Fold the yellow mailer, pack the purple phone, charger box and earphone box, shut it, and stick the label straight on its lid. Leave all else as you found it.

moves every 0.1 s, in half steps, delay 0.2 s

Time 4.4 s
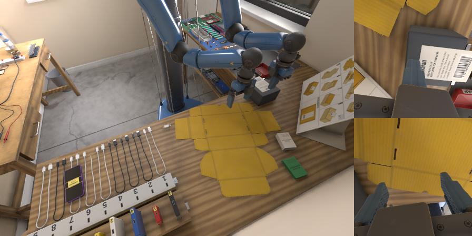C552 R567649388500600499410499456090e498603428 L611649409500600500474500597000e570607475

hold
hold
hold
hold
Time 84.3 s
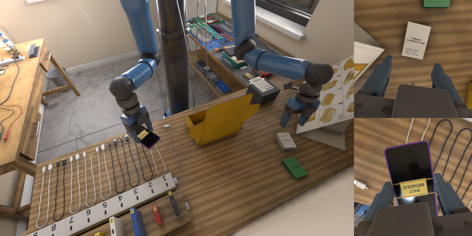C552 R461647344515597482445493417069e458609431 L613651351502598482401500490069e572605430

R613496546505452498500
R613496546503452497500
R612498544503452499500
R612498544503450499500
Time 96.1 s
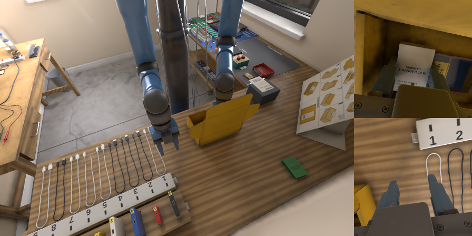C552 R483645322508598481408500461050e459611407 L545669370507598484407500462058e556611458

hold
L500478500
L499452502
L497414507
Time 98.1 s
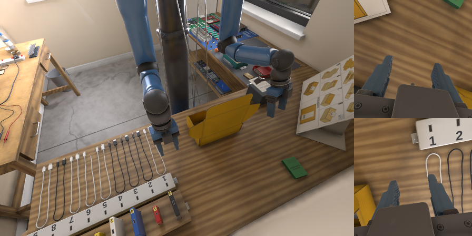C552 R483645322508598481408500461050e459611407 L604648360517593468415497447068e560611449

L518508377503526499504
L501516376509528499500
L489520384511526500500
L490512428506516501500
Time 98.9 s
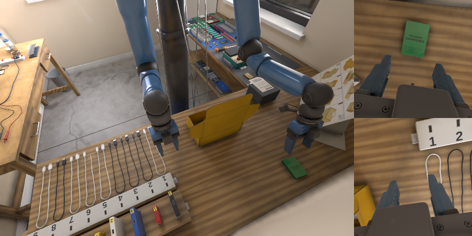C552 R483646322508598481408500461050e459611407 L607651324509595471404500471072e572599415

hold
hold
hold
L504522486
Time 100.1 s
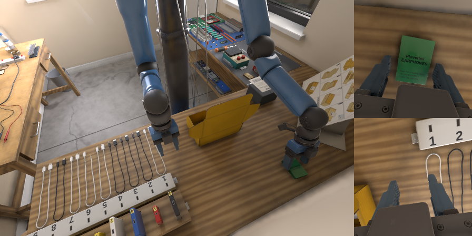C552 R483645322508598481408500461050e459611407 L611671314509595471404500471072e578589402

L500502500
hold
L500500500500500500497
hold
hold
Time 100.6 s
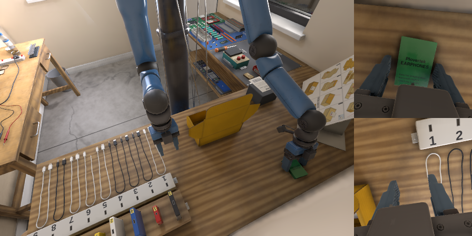C552 R483645322508598481408500461050e459611407 L611673314509595471404500471072e578589401

L500498500500500500497
L500498500500500500497
L500500500500500500497
L500500500500500500497
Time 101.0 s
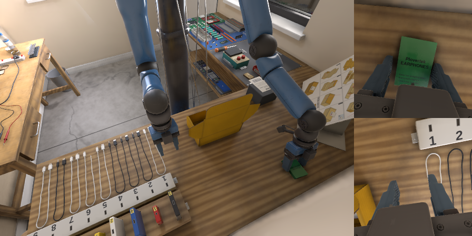C552 R483645322508598481408500461050e459611407 L611673314509595471404500471066e578589401

L500498500500500500497
L500498500500500500497
L499500502500500500497
L500500500500500500497
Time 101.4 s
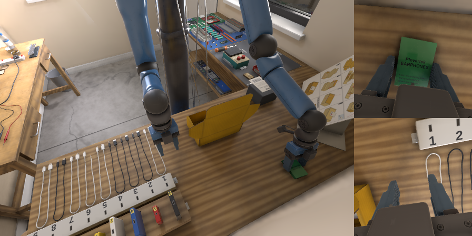C552 R483645322508598481408500461050e459611407 L611673314509595471404500471060e578588401

L500500500500500500497
L500500500500500500497
L500500500500500500497
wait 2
L500500500500500500497
hold
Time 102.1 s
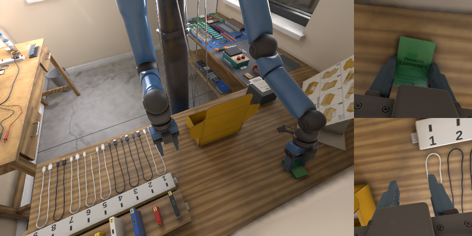C552 R483645322508598481408500461050e459611407 L611673314509595471404500471055e578588401

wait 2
L499482502
L498462504
L495434511
L491412522
L493420547496494498500
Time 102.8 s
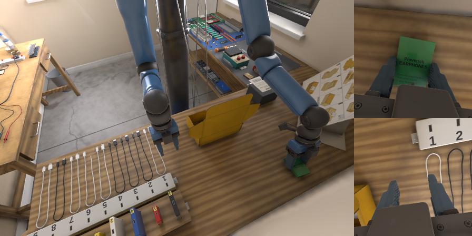C552 R483645322508598481408500461050e459611407 L610664315509595471404500471055e576592405

L500446576488486497500
L503464599485478496500
L503470615486474496500
L495478624488472497500
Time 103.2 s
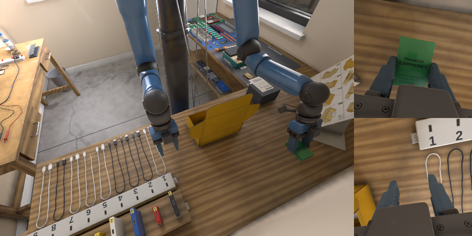C552 R483645322508598481408500461050e459611407 L610651330514593465408500462055e570604424

L477488625494474499500
L464494624499476502500
L457498621501478503500
L453500619505480504500
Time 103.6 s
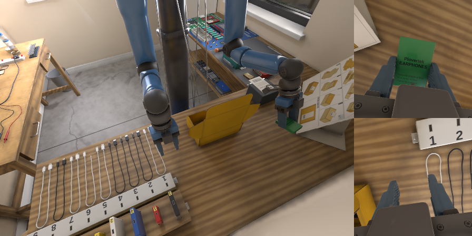C552 R483645322508598481408500461050e459611407 L605647358522590463417498445055e559611450

L451502618507482505500
L450502616508482506500
L446502601509476508500
L430502568512482507500
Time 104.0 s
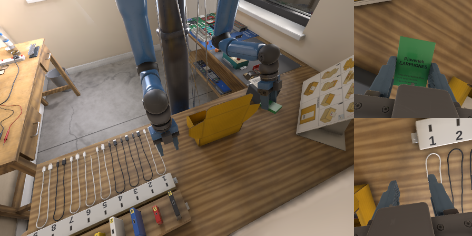C552 R483645322508598481408500461050e459611407 L595647384524592470426497433055e549609472

L404500515511502505500
L385500474506520502500
R501500498 L377500456504528502500
L376500453502530501500
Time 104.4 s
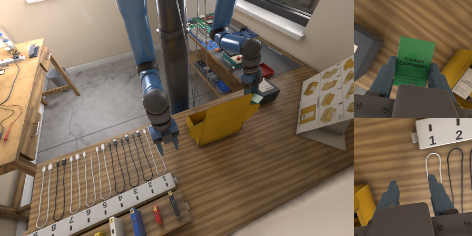C552 R483645322508598481408500461050e459611407 L575647389521595476426499433055e553608481

L377500452499528502500
L377500452499526502500
L373500450501524503500
L373498450501522503500
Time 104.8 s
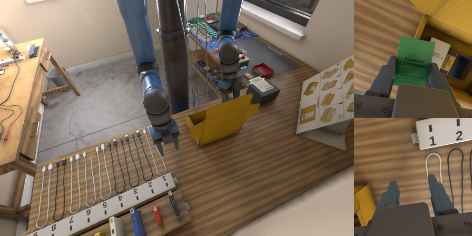C552 R483645322508598481408500461050e459611407 L548646379516595473414500449055e559610470

L379498452500518500500
L400500459500514500500
L446500479
L483498493
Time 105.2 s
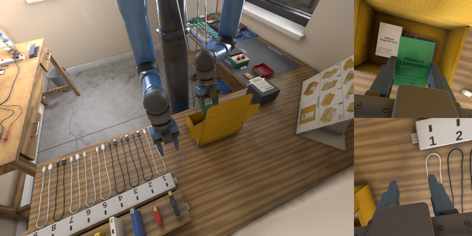C552 R483645322508598481408500461050e459611407 L523646369513595472408501461055e554611453

L498498499
hold
hold
L506522481500502500500
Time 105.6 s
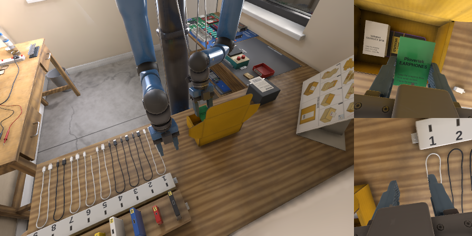C552 R483645322508598481408500461050e459611407 L521646369512595472408500462055e553611452

L512546466
L511564470
L508572482
L503570493
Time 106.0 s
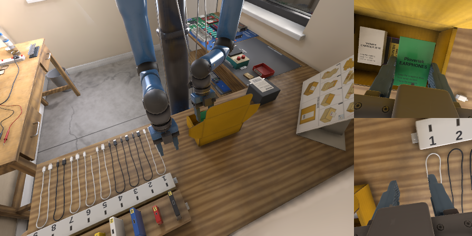C552 R483645322508598481408500461050e459611407 L523655363512595472407500463055e552611450

L500560500
L499542502
L500524500500500500512
L500510500
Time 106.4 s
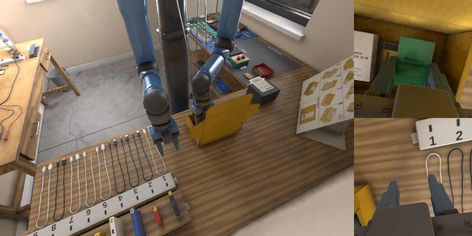C552 R483645322508598481408500461050e459611407 L524668362512595472407500463055e553611450

hold
hold
hold
hold
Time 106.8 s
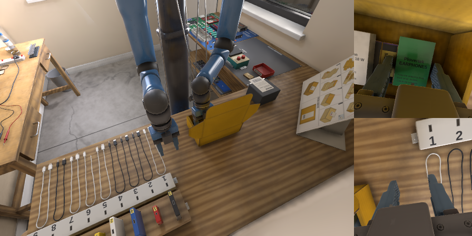C552 R483645322508598481408500461050e459611407 L524670362512595472407500463067e553611450

L500488500
L500472500
L498446504
L497426507
L496418509
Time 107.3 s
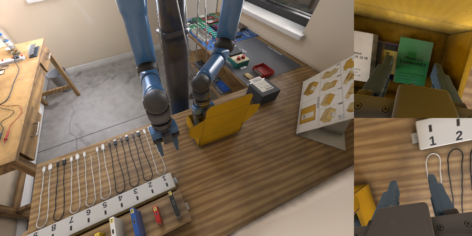C552 R483645322508598481408500461050e459611407 L523663363512595472407500463067e553611451

L497422507
L498452504
hold
L500500500
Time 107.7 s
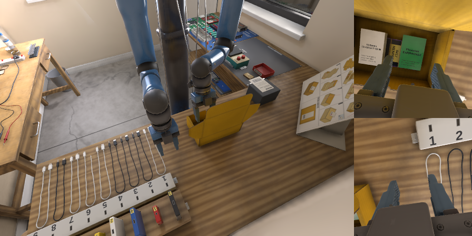C552 R483645322508598481408500461050e459611407 L523648364511595471407500463067e552611450

hold
B498500500
B490500500
B477501500
B462502500
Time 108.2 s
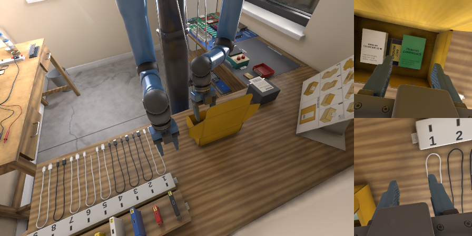C552 R483646322508598481408500461050e458611408 L523648365512595472407500463067e551611451

B452502500
L497494512 B447502500
B449502500
B458501500
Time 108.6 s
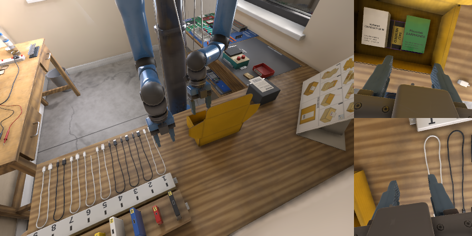C552 R477646338508598481408500461050e451611427 L517648381512595472407500463067e545611469

B472501500
B488500500
hold
hold
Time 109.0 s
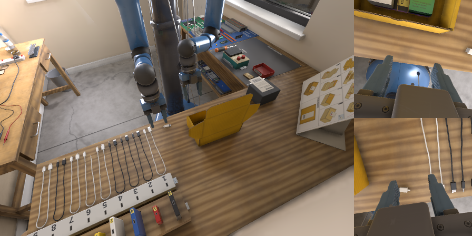C552 R470645356508598480408500461050e446611440 L510647398512595471407500463067e539611483

hold
hold
hold
hold
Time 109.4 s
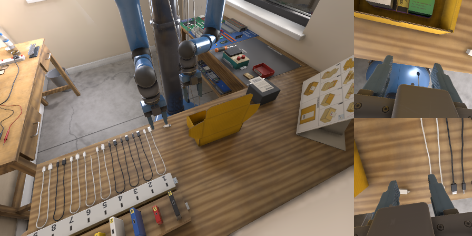C552 R471646353508598481408500461050e446611439 L511648395512595472407500463067e540611481

hold
hold
hold
hold
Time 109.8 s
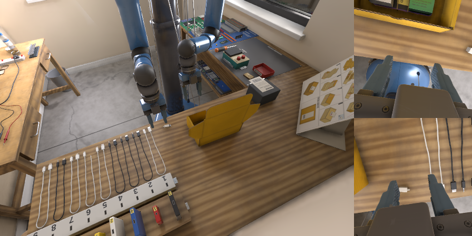C552 R471645354508598481408500461050e446611439 L510648397512595472407500463067e540611482

R499490502e500492500 L499492502e500492500
R499476502e500478500 L499476502e500478500
R500462500e500464500 L500460500e500464500
R500452500e501458498 L500452500e498458499
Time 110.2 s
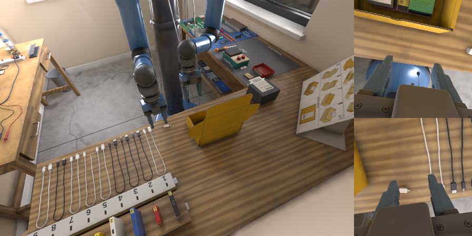C552 R471644354508598481408500461050e446609439 L510647396512595472407500463067e540609482

R500450500e501458498 L500450500e499458497
R500456500e500460500 L500456500e500460500
R500468500e499460502 L500468500e501460503
R500484500e498472504 L500484500e501472503
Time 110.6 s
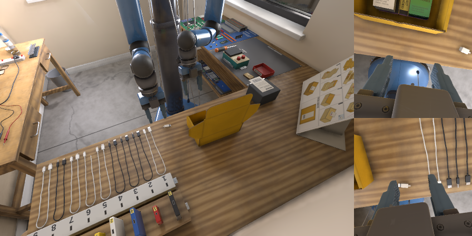C552 R471633354508598481408500461050e446599439 L510636396512595472407500463067e539599481

hold
hold
hold
R500498500
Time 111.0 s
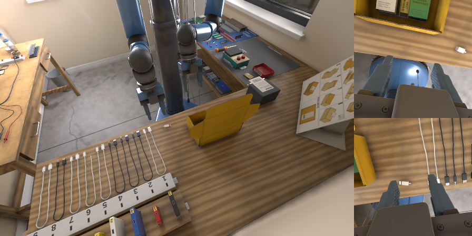C552 R471631354508598481408500461050e446596439 L510633396512595472407500463067e540596482

R500496500500502500500 L504498502
R499476502499518487500 L533494514502504501500
R499448502496538470500 L574490532506510502500
R501436503497548462500 L607486544506514502500
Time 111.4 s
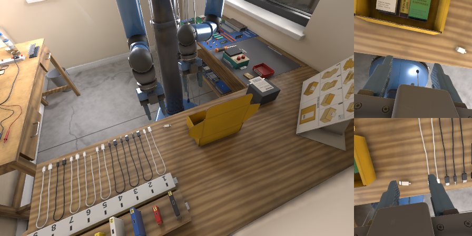C552 R471630354509598481407501463050e446596439 L512633397511595472407500463067e541596484

R504438502501550461500 L628482553506514502494
R502446501508550462500 L631480554503514503500
R503458499513548460500 L625482549503514503500
R511468494517546460500 L616482545501522503500
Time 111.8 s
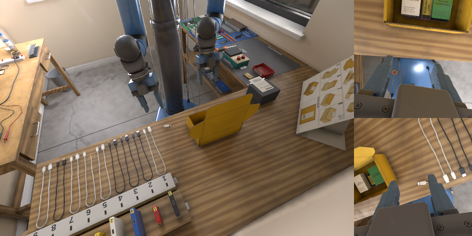C552 R471616354528592474404528498050e445596441 L536629407506597475404499473067e544596499

R519474491524542458500 L606480541497532501495
R532476487533536460500 L583480525492546499500
R545476482536532461500 L553480503488560497500
R557478479542528464500 L537484470486570496500
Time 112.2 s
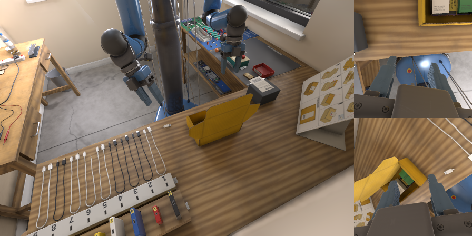C552 R474609353547585476423553536050e445596437 L560625416498596473400496493056e538595503

R567482476548524464500 L533486438485574496500
R573486472553520468500 L536488407483574495500
R576488470556516472500 L539490379482572497495
R580490471557510479500 L540490367486566503500
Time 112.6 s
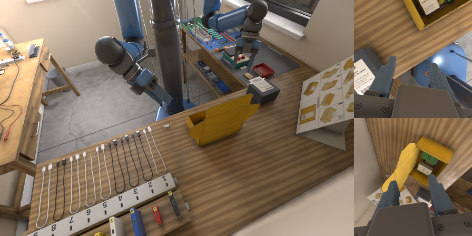C552 R487605348566575491449553568050e446593424 L569621407483593467411500546056e544596488

R580494471558506486500 L538492366492558508494
R572496474559506488500 L531492378495554511500
R561496479559506490500 L523492395497552512500
R540496487543504492500 L516494428499538508500
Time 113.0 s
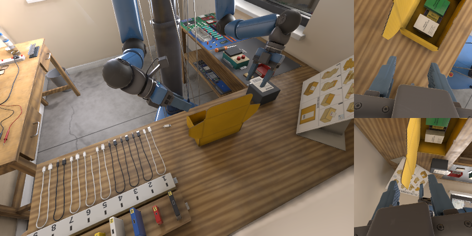C552 R505603342576562518460523589050e450586406 L577620378464589472443503582051e562589458

R515498496519502497500 L504496469498518504500
hold
R498496506 L498498506
hold
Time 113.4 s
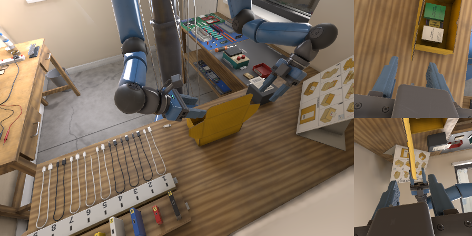C552 R512603339579553531463501593050e452582399 L580619365453586481464501593050e568581446

R500500500
hold
hold
hold
